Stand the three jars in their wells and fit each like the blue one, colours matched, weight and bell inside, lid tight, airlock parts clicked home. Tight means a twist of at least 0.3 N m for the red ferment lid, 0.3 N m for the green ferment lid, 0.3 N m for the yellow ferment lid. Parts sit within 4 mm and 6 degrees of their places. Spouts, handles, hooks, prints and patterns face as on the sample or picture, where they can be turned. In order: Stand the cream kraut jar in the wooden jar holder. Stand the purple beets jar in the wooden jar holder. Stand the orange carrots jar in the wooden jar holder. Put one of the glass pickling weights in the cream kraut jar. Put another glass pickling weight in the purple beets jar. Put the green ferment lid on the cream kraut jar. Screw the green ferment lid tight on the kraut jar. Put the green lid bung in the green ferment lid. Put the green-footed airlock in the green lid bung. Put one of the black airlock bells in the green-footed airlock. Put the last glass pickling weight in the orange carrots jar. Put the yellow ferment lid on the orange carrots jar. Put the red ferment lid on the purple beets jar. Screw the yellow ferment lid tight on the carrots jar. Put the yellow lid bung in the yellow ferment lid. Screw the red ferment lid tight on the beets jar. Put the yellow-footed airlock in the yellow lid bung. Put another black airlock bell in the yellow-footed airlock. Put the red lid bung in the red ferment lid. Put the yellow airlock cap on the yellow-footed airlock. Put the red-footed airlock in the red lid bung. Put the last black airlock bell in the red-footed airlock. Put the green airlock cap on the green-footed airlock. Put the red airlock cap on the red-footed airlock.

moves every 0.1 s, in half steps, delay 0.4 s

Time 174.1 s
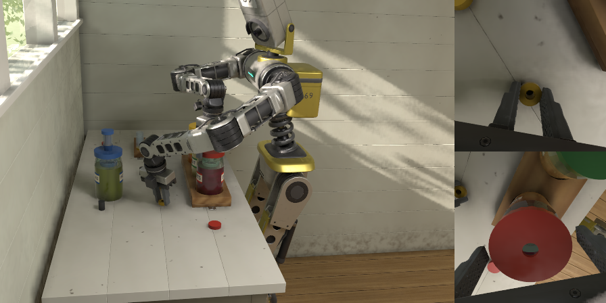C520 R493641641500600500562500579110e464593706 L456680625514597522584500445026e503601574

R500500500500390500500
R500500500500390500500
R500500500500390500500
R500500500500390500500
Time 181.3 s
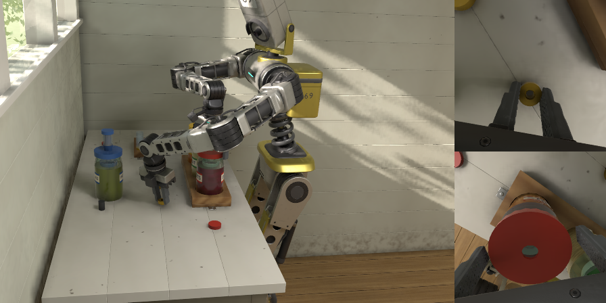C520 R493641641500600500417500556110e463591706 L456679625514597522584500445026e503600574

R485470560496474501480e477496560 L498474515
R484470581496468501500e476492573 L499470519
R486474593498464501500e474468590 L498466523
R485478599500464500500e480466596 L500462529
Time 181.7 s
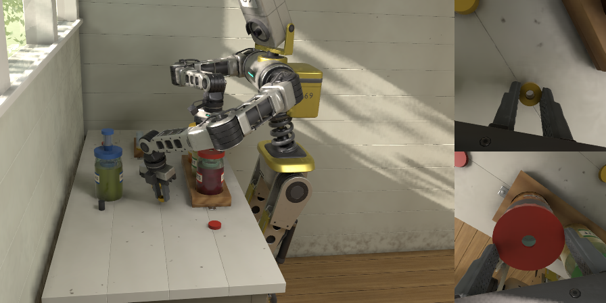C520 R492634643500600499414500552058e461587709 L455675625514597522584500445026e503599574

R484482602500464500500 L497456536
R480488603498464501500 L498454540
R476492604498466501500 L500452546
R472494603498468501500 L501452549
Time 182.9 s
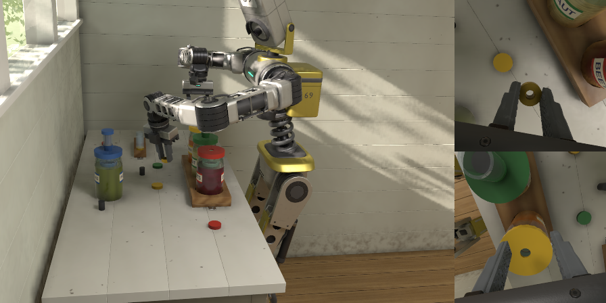C520 R475626702501600492401500484050e468585780 L456648651514597521584500445026e491589583

R414530550494490500500e525504522 L523460577
R412534542493490498500e510514508 L527462578
R410542536493492498500 L534468580
R409546533493492498500 L539472583
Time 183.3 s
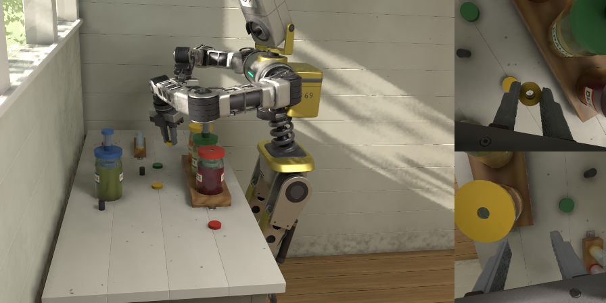C520 R459629717504599488404500472050e480587792 L459638665514597521584500445026e485583592

R413550530492492500500 L544478586
R418556528491492498500 L550486586
R427564530493490498500 L555498583502500499500
R436566532496488499500 L556508576
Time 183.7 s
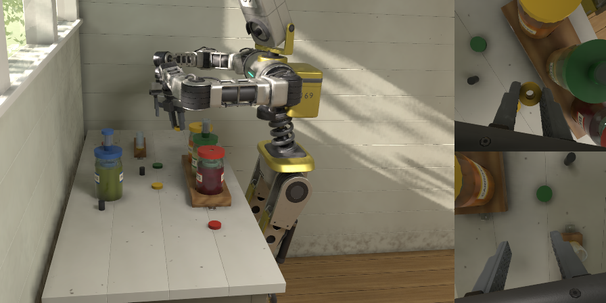C520 R440637726507598483406501466050e480590792 L465630682514597521584500445026e480579604

R453556527496490501500 L549516559
R470542520496492501500 L536520540
R486524510498494501500 L518516520
L506506507
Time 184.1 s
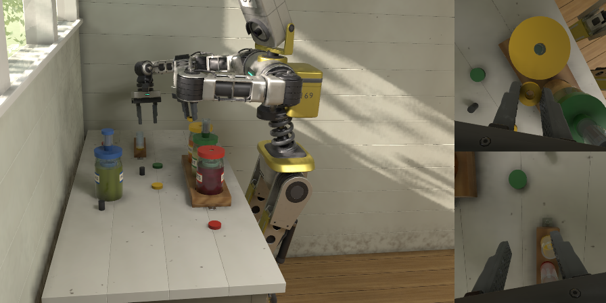C520 R423650733510597478408501460050e476595787 L476628700514597521584500445026e476578618

hold
hold
hold
hold
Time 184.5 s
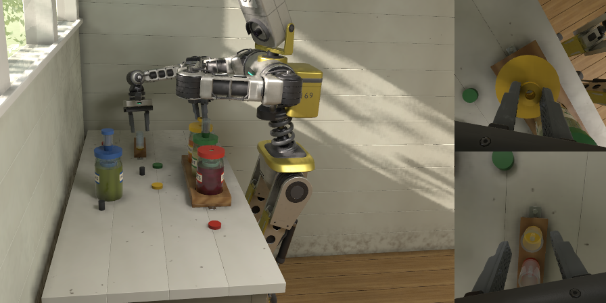C520 R418657737512596477411500455050e475598785 L482632708514597522584500445026e476579624

R500520500 L498514499
R502542499 L498526499
R502552499 L498532501
R500546500 L498530501
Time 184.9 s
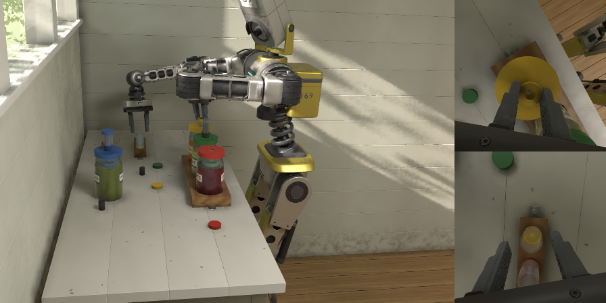C520 R418657737512597477411500455050e475597785 L482632708514597522584500445026e476579624

R500530500 L500532500
R498516501 L499538498
R498506501 L499538498
hold
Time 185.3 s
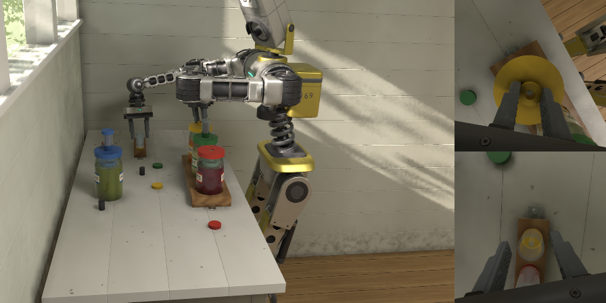C520 R418666737512597477411500455050e475601783 L482635708514596523584501445026e476582623

hold
hold
hold
hold
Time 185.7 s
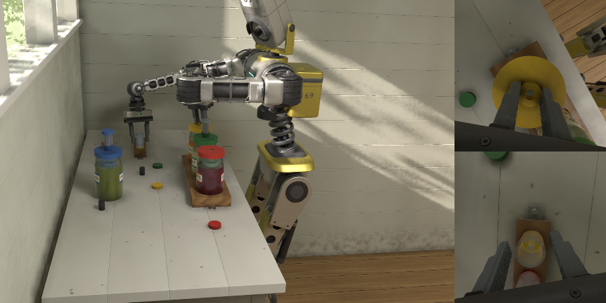C520 R418668737511597477411500455050e475602783 L482637708515596524584501445025e476583623

R497502503
hold
R496502501
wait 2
R498502501500500500460 L499518498
R498502501500500500460 L499508498
R498502501500500500462 L499502498
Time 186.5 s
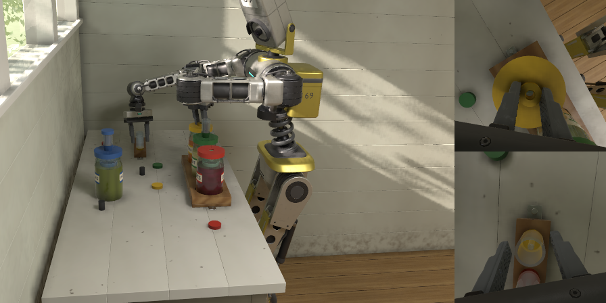C520 R418668737511597477411500455050e474602783 L482637708515596524584501445025e476583623

L499496498
hold
hold
R500488500 L499496498498500501521
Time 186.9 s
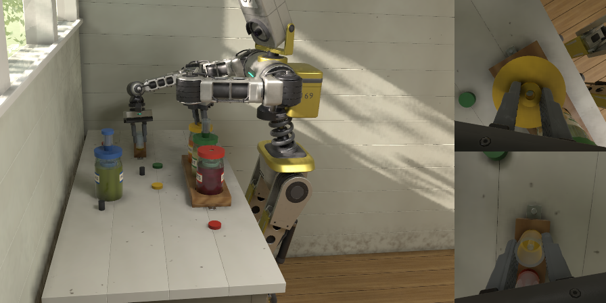C520 R418668737511597477411500455029e474602783 L482637708515596523584500445025e476582623

R502472499
R504452499500494500500
R511438495499488498500 L500498500
R525424487499478498500 L500484500
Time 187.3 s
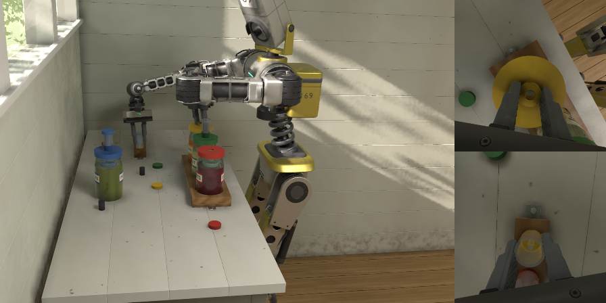C520 R418668737511597477411500455029e474601783 L482637708515596522584500445037e476582623

R544414478500470500500 L498468499
R559416472500468500500 L485466483505494497500
R566422470500468500500 L468474465511490493497
R571428464499468498500 L458486443520488489500
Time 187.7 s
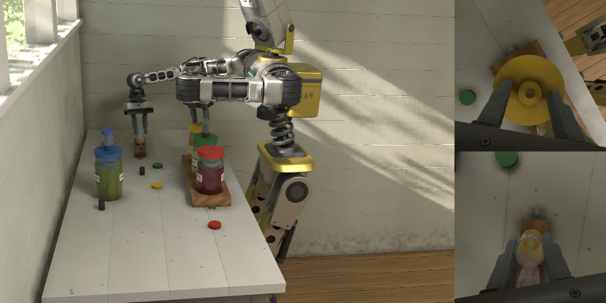C520 R421655736514597478415500447029e475597785 L482635708514597522584500445046e476581623

R575430463499470498500 L452496428527488485500
R577434463499472498500e502472508 L446512421527488485500
R579438462499474498500e496474499 L437530428524486487500
R582444459499476498500 L429550444515484494500
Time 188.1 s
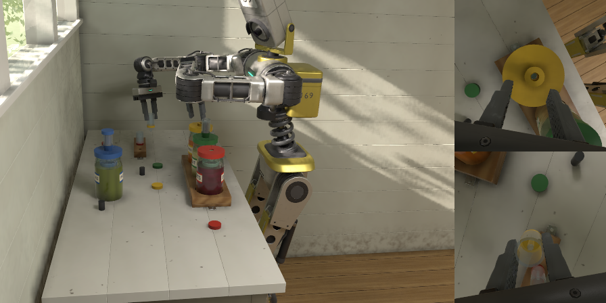C520 R434638730518597482430499428029e477591789 L476629701517594530587500450043e477582613

R584448459499478498500 L424562462506482498500
R588454458499482498500 L421572484494480502500
R591464455499486498500 L419578499485476504500
R591482455499490498500 L422580510477476506500
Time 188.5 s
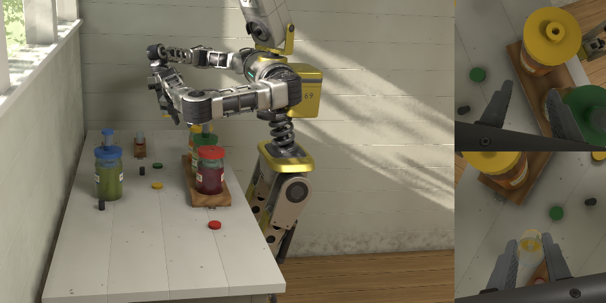C520 R451624722521597486445500416029e477587790 L463635686521585548591500460043e484592595

R588500458499490498500 L424580518473476509500
R572510466499490498500 L425578520471476508500
R552514476499492498500 L426572518475476507500
R527510486499494498500 L440558510483480505500
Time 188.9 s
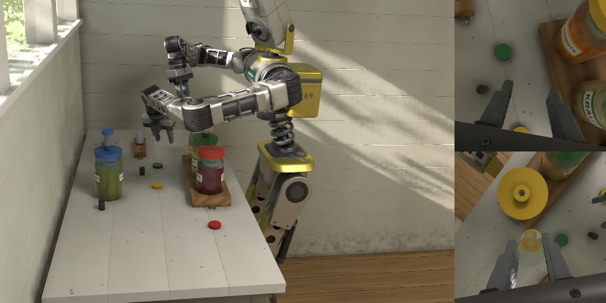C520 R470617713523597489455500411029e473585786 L446651684512590543597499475043e482597603

R509504494 L457542501488486503500
R501500498 L477520498494492502500
L492506500
L498500501
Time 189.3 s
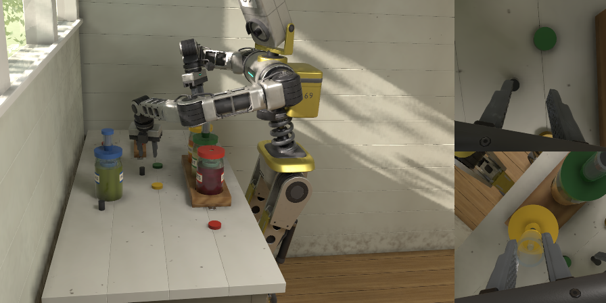C520 R482619708524597490461500408029e470586782 L431666687503596528600499491043e478599620

hold
hold
hold
hold
R501500498 L501498502
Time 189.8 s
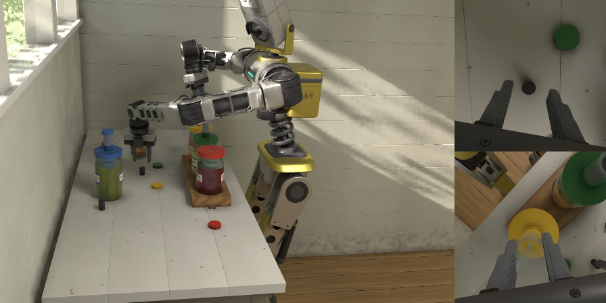C520 R482619707524597490461500408029e470586782 L428668687502597526600500494043e478600624

hold
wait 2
R500514500 L500516500
R500526500 L501534502
R500532500 L501540502
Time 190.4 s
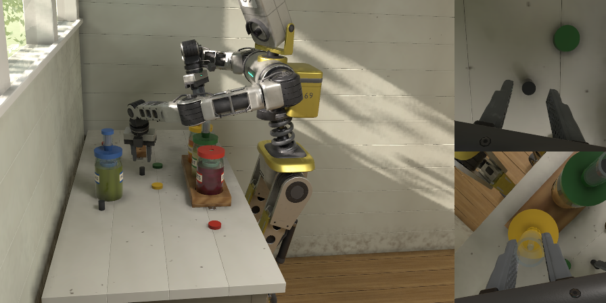C520 R482619707524597490461500408029e470586782 L428668687502597526600500494043e478600624

R500530500 L501536502
R500530500e506508507 L500524500
R500530500 L499512498
R500528500
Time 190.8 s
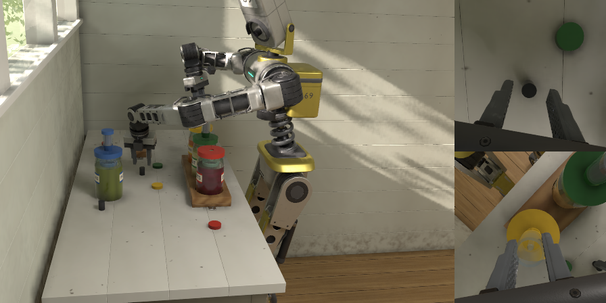C520 R482623707524597490461500408029e471588782 L428674687502597526600500494043e479603626

R501532502
R501532502 L498502501
hold
hold
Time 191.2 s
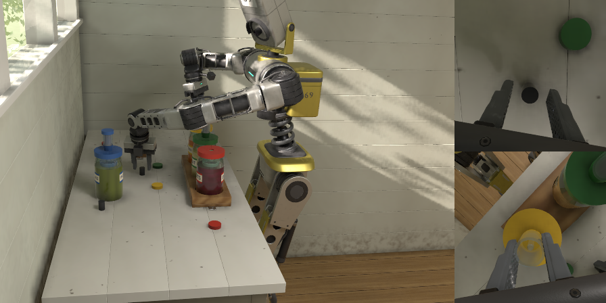C520 R482627707524597490461500408029e471589783 L429677687502597526600500494043e479604627

hold
hold
hold
R500532500
L496502499
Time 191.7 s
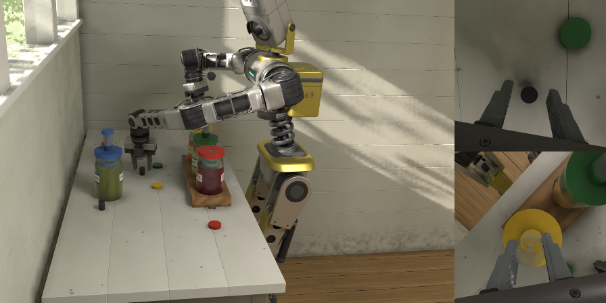C520 R482627707524597490461500408029e472589783 L429677687501597526600500494043e480604627

R500532500500502500500
L496502501
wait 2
R500520500 L498502501500500500472
R500508500
R500500500
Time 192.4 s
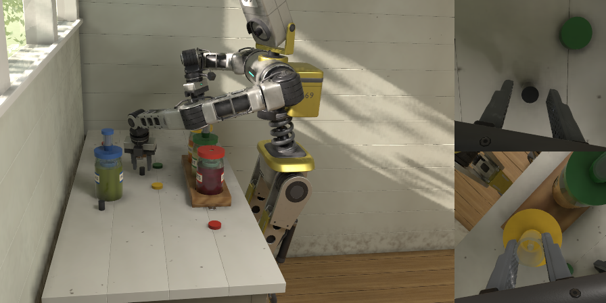C520 R482627707524597490461500408029e472589783 L428677687501597526600500494043e479604627

R500496500
hold
L500500500500500500495
hold
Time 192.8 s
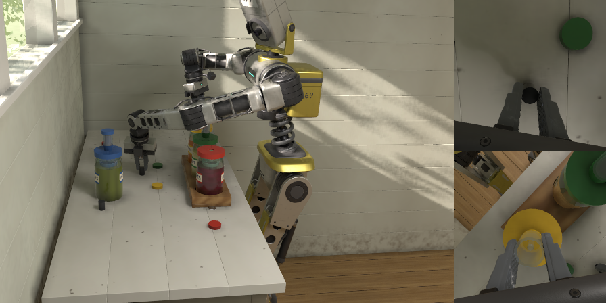C520 R482627707524597490461500408029e471589783 L428677687501597526600500494019e479604627

hold
hold
hold
L502502499
L504502501
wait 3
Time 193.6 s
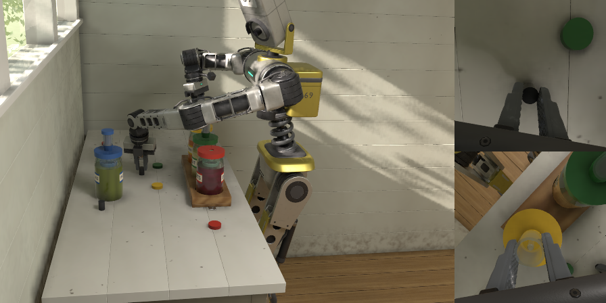C520 R482627707524597490461500408029e471589783 L428677687502597526600500494019e479604627

R500496500500500500521 L499488498
L502474499
L508454500
R500498500 L519440501
R500486500 L532422502
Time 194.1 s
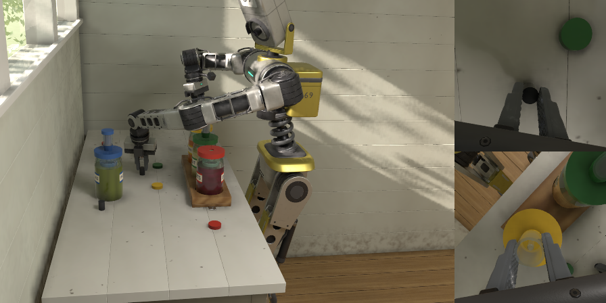C520 R482627707524597490461500408029e471589783 L428677687502597526600500494019e479604626

R500470500 L544410503
R500460500 L551406503499502498500
R501456502500502500500 L553408506
R501450504499508498500 L556410510
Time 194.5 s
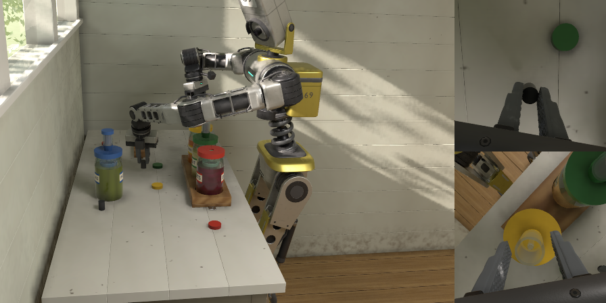C520 R482626707524597490461500408050e471588783 L431666687501597526600500494019e478597619

R503442512499518496500 L559410511500502500500
R512434530496528493500 L559412513
R524434550493532488500 L560414517
R538446571490532484500 L562418523
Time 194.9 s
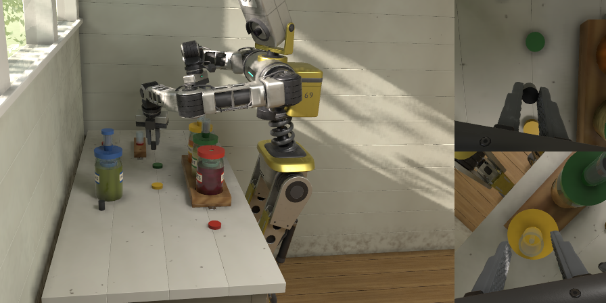C520 R482617707524597489459500409050e470584782 L442646688501597526600500494019e478587612

R545464583487528483500 L565420526
R546482593487526483500 L569426533
R544496596487524483500 L572434543
R540510597485524483500e701482554 L574456553499498498500e497462542
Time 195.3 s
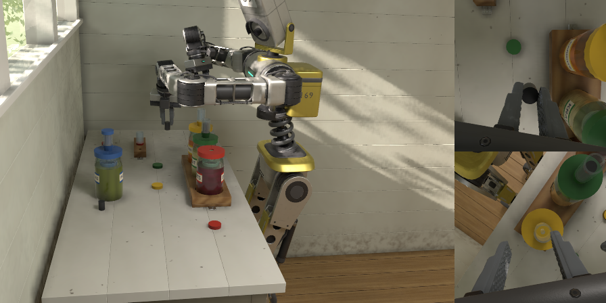C520 R485604715527594480442499419050e482579795 L455627691501597526600501493019e478577609

R535518598484524486500e697482524 L575476555e498468546
R524526597484526488500 L562498546502498499500
R513534596484528488500 L546510531
R495542590487530489500 L523512515
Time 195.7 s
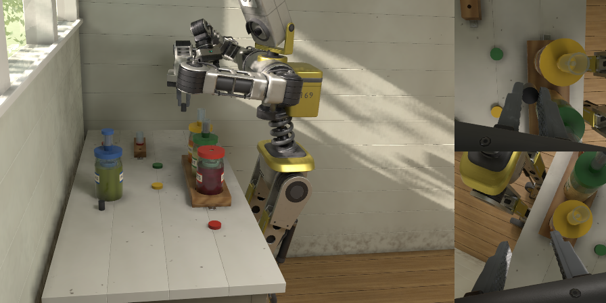C520 R495600735533588465427500432050e519577812 L469612699501597526600500493019e477568616

R481546584490534492500 L507504504
R465548571490536494500
R451548559493536496500
R438546546498536499500
